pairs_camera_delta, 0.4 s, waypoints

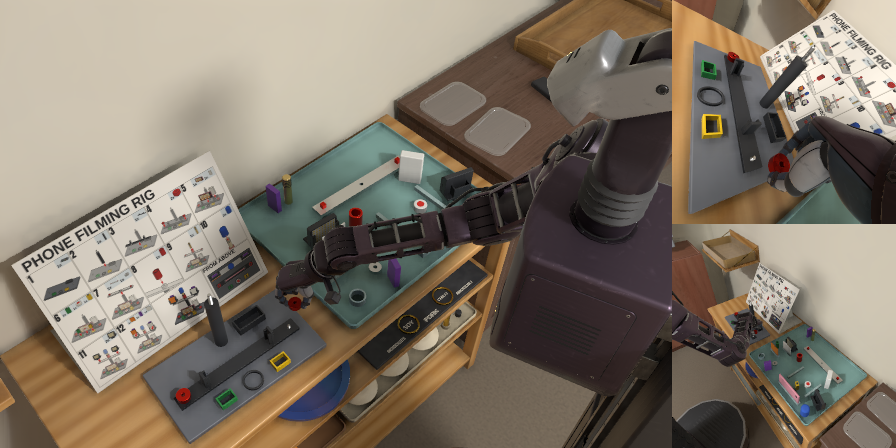R -82 156 1325, 1 65 76, -99 -12 12, 11, tips 12 23 104, 13 56 105, 6 37 53, -8 35 47, -18 35 43. Base. Camera 1184, -1 -65 -76

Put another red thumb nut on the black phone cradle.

position x=-15 y=+33 z=+6 rotation rx=-0.1 ry=-2.7 rz=-2.5 grip=-11 thumb thumb_x=+2 thumb_y=+17 thumb_z=-5 index index_x=+3 index_y=-17 index_z=-6 middle middle_x=+0 middle_y=+0 middle_z=+0 ring ring_x=+0 ring_y=-1 ring_z=+1 little little_x=+0 little_y=+0 little_z=+0
